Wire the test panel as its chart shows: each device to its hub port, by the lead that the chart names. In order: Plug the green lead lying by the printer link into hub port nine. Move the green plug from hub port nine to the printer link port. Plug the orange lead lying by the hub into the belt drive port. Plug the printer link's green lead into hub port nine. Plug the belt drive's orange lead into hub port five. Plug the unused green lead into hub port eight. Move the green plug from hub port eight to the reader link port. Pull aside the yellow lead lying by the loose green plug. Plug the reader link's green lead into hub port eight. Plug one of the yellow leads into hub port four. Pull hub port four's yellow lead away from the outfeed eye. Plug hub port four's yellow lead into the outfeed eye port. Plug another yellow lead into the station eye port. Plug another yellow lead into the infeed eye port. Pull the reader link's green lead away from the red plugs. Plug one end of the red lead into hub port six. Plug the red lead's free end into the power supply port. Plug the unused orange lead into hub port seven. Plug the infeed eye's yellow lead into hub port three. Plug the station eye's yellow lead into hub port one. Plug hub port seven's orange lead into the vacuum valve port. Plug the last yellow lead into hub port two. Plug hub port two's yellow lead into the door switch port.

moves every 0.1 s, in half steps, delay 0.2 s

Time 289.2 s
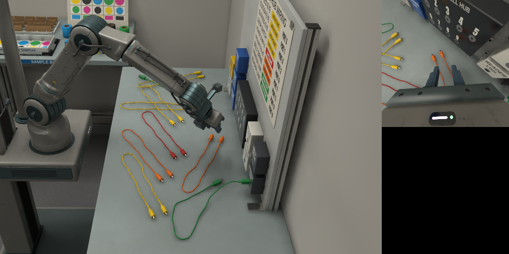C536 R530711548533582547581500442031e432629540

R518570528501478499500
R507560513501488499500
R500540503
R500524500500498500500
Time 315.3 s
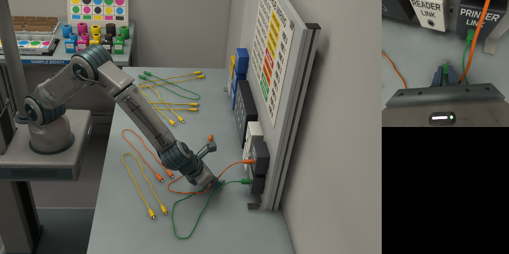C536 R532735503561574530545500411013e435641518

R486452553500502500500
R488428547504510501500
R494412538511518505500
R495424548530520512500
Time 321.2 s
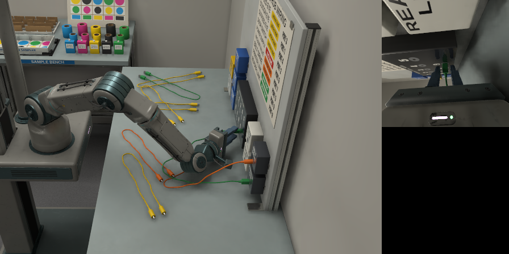C536 R549722556565500576500600501025e449660515

R467488465494500500500
R452464463476500499500
R443438470458498498500
R443424482441494499500
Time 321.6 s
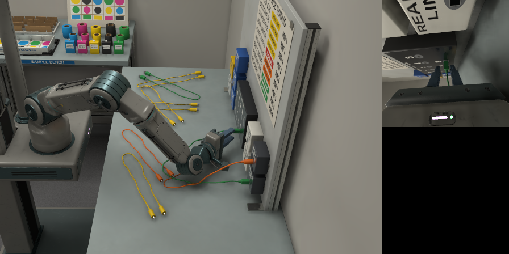C536 R545721552565501576500600499025e446658513

R450434491432490504500
R465458508431484514500
R478482517434480526500
R493508524437484537500
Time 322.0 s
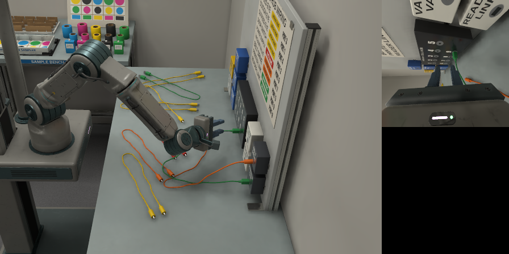C536 R534709547563528572501593463025e432636523

R503526528439492541500
R509534531439510535500
R511536532435526524500
R508534532436536506500
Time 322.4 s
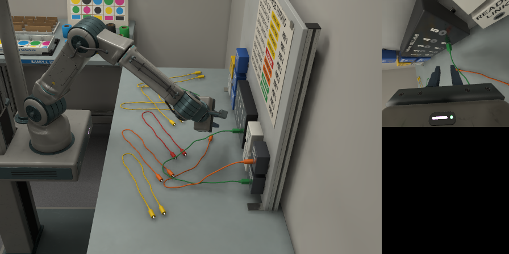C536 R531708551545569556489567426025e430628540

R505532530436538492500e480482611
R505534524442534486500e487494606
R506534522447528486500e501510612
R506542517456522491500
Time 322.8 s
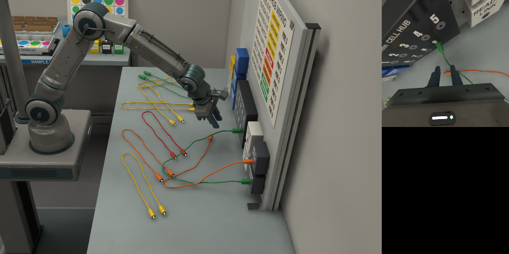C536 R533715557546588512467529410025e428624561

R503548514467516497500
R502542507477510501500
R501530501487506502500
R500514500
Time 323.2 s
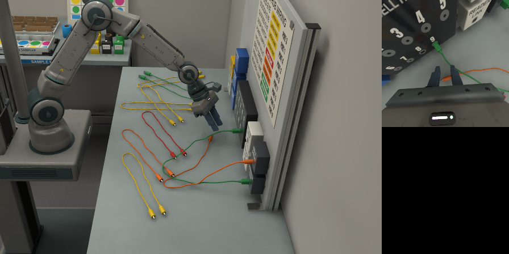C536 R534723561551583478454505411025e430628582

R500506500
hold
R500502500
R500502500
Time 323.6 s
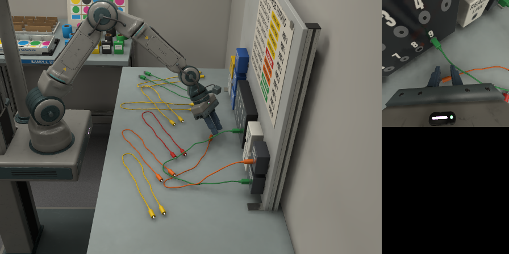C536 R534727561550582472451500413025e432631588

hold
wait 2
R499508501500500500491
R499520504500500500484
R499534504
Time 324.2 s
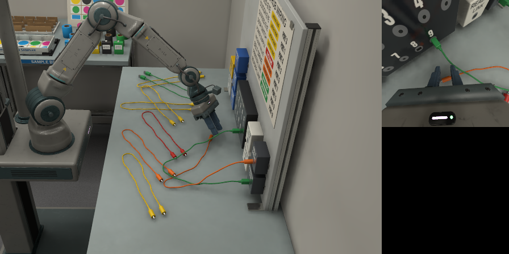C536 R534727561550582472451500413025e432631588

R497542506
R485538510
R472526518
R459512522
